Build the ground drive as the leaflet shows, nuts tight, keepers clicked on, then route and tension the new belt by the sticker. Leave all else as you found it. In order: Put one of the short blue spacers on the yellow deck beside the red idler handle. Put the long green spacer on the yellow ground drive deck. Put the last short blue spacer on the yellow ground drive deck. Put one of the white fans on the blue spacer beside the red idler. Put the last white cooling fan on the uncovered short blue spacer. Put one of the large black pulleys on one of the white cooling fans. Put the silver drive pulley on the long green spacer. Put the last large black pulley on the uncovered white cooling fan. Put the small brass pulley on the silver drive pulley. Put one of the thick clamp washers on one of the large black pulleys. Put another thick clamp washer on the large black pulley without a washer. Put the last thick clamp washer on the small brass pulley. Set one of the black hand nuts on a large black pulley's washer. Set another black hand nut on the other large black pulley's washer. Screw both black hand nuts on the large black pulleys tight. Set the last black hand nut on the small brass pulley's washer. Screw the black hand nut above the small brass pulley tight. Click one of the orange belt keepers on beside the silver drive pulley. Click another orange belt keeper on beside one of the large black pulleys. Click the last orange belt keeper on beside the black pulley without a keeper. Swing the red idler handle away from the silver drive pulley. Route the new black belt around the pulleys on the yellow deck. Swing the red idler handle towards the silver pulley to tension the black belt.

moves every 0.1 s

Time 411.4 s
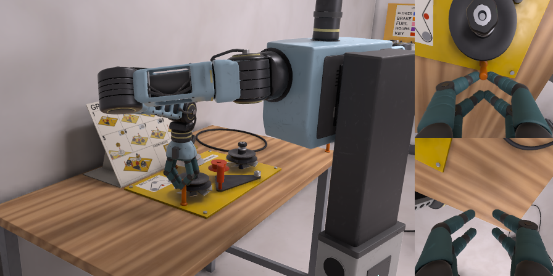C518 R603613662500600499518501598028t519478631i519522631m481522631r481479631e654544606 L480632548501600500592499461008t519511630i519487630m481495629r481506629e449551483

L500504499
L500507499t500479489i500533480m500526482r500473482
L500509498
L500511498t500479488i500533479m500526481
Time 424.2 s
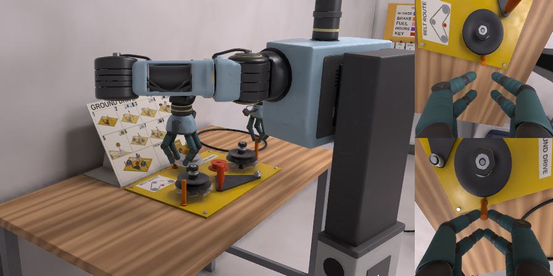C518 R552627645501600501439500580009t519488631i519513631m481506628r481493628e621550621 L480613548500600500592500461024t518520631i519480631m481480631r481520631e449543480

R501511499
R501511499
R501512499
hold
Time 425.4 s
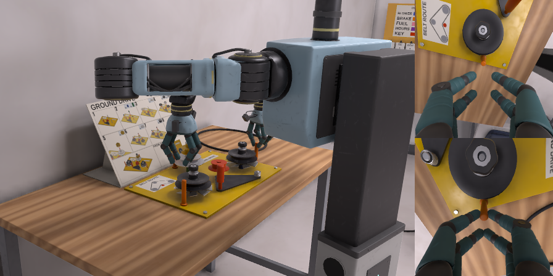C518 R552632645501600501440500580010t519487631i519514631m481506629r481493628e620552621 L480613548500600500592499461024t518520631i519480631m481480631r481520631e449543480

Rt500496500i500504500m500504500r500496500
Rt500492500i500507500m500510501r500492501
Rm500511502r500491502
Rt500496500i500504500m500510502r500491502
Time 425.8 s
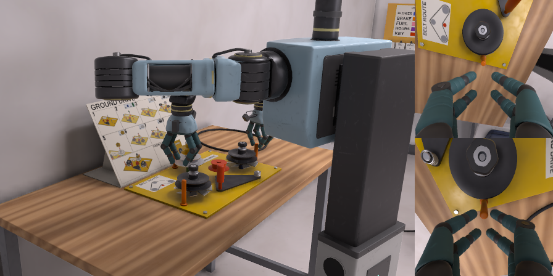C518 R552632645501600501440500580023t519480631i519520631m481514630r481486629e620552621 L480613548500600500592500461024t518520631i519480631m481480631r481520631e449543480

hold
Rm500504501r500496501
R501500499499500501500
hold
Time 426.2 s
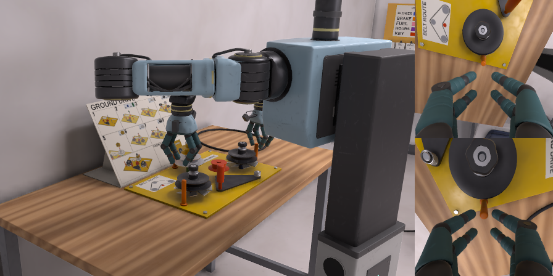C518 R552632645501600501440500580026t519479631i519521631m481520631r481480631e620552621 L480613548500600500592500461024t518520631i519480631m481480631r481520631e449543480

R501500500499500501500m500501500
Rm500501500
Rr500499500
hold
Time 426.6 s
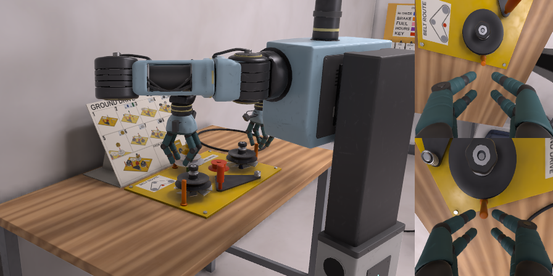C518 R552632645500600500440500580026t519479631i519521631m481521631r481479631e621552621 L480613548500600500592500461024t518520631i519480631m481480631r481520631e449543480

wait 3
R500500498
Rt500506500i500494500m500494500r500505500
Rt500502500i500498500m500498500r500502500
Rt500505498i500492498m500493498r500507498
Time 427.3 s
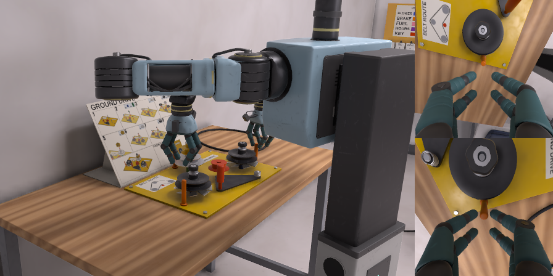C518 R552632645500600500440500580019t519482631i519518631m481518631r481482631e621552621 L480613548500600500592500461024t518520631i519480631m481480631r481520631e449543480

Rt500505500i500495500m500495500r500504500
Rt500504500
Rt500503501i500497501m500497501r500503501
Rt500499500i500501500m500497500r500503500
Rt500501500i500499500m500499500r500502500
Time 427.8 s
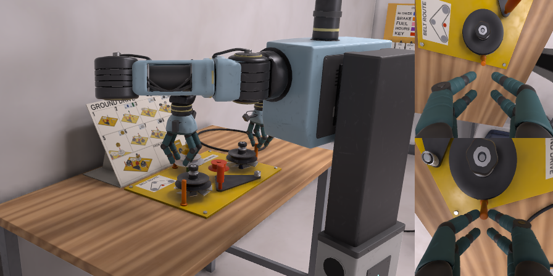C518 R552632645500600500440500580013t519486631i519515631m481512631r481487631e621552621 L480613548500600500592500461024t518520631i519480631m481480631r481520631e449543480

Rt500504498i500494497m500496498r500504498
Rt500507498i500489496m500491497r500508497
Rt500508497i500486495m500488495r500511496
Rt500508497i500487495m500491496
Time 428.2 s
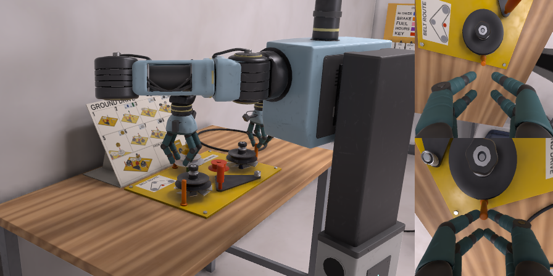C518 R552632645500600500440500580009t519487631i519513631m481506629r481493629e621552621 L480613548500600500592500461024t518520631i519480631m481480631r481520631e449543480

Rt500509497i500487495m500494497
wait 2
Rt500515493i500477488m500484491r500515491
R501501499t500523487i500465477m500473481r500527481
R501504499t500524486i500463475m500472479r500528480
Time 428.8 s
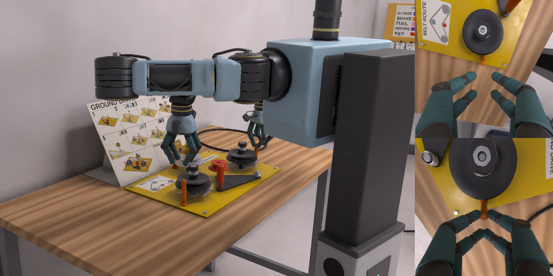C518 R552632645500600500440500580007t519489630i519512631m481504628r481494628e621552621 L480613548500600500592500461024t518520631i519480631m481480631r481520631e449543480

R501507499t500525486i500462474m500471478r500529479
R501509499t500526484i500460470m500469475r500531476
R501511499t500528483i500458467m500467472r500533473
R501513500i500458466
